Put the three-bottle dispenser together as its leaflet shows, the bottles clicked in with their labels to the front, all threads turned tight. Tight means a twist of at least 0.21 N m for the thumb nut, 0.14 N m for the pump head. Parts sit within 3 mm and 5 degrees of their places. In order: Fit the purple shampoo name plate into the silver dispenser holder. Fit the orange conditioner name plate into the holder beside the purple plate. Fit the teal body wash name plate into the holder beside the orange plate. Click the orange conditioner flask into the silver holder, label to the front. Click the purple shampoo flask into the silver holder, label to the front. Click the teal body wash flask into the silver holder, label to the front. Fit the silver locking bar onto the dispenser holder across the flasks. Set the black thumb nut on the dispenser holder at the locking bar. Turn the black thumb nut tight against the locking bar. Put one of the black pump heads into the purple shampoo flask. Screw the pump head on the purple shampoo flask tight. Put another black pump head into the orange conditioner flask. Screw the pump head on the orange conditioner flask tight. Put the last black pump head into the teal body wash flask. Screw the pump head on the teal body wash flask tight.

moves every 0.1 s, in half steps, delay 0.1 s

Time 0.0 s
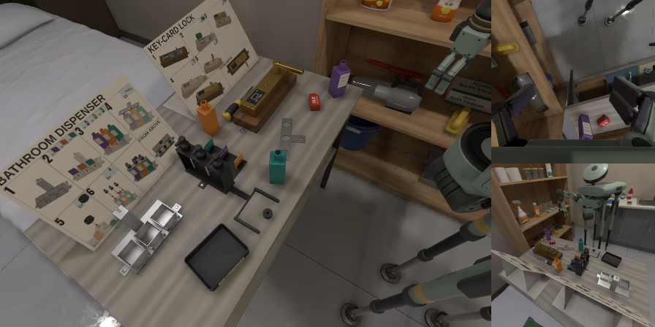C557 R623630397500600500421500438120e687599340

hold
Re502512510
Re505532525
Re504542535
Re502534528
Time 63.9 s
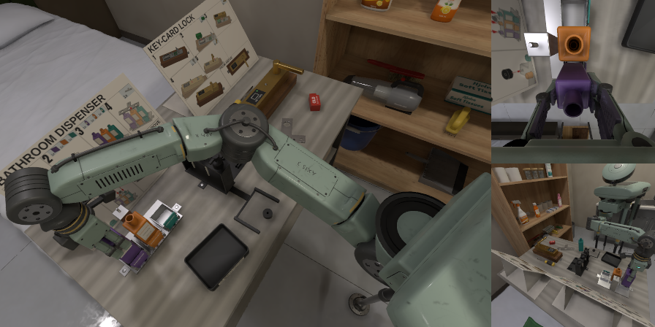C557 R407649297500600500584500446045e488603335

R500532500e500508506
R500532500
R502530501
R500530500
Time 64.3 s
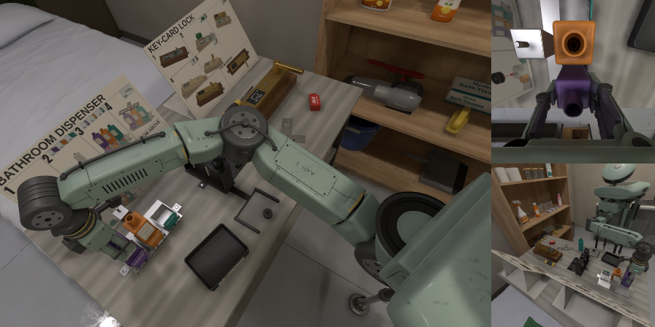C557 R407656297500600500584500446045e488605336

R500532500
R499540502
R499546502
R499548502
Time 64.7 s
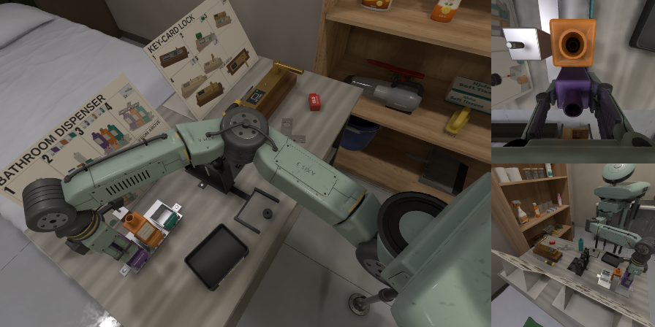C557 R408657297500600500584500446045e487607337

hold
hold
R499542502
R499534502
R499522502
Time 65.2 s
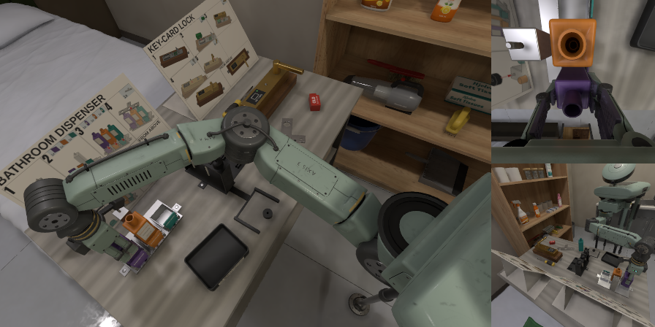C557 R408657297499600500584501446045e488607337

R499508502e500494497
R497500500
R497496500
R497494500
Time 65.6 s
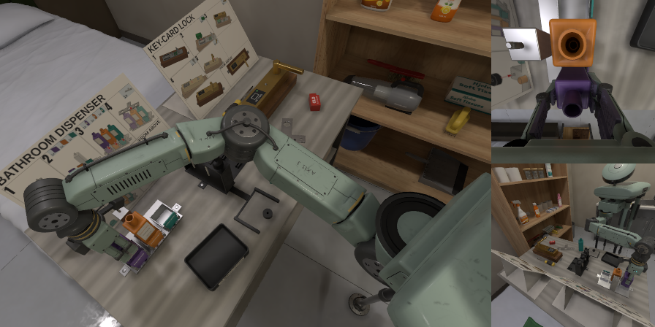C557 R408657297499600500584501446045e488606337

hold
hold
R497494500500498497513
hold
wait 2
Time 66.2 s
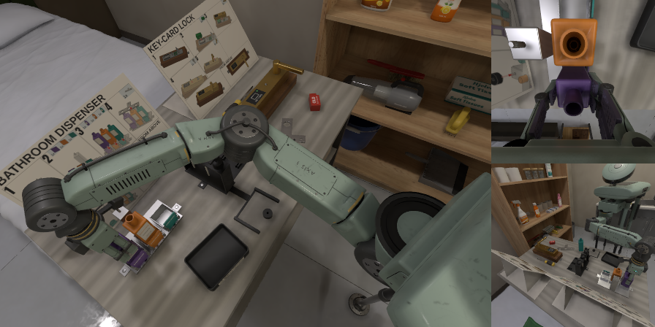C557 R407657297499600500584501446051e488606337

hold
hold
hold
hold
R500490500
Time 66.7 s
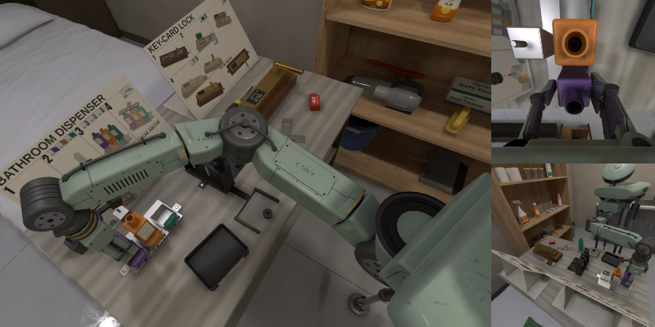C557 R407657297500600500584500446058e487606336

R500474500
R501450498
R503434500
R512426508e508462491
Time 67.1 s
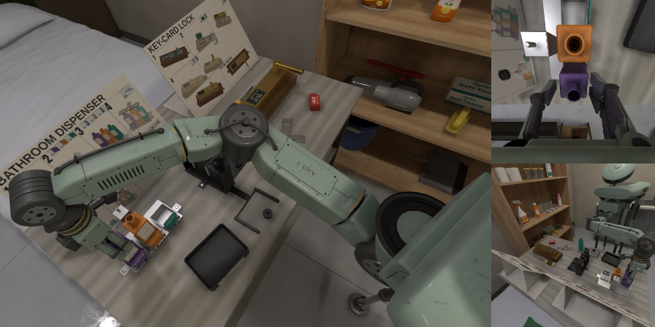C557 R407649297500600500584500446058e488604335

R527430515500498500500e523460507
R557450535500496500500e546472542
R585472551500492500516e571480571
R598488560500490500500e584488580
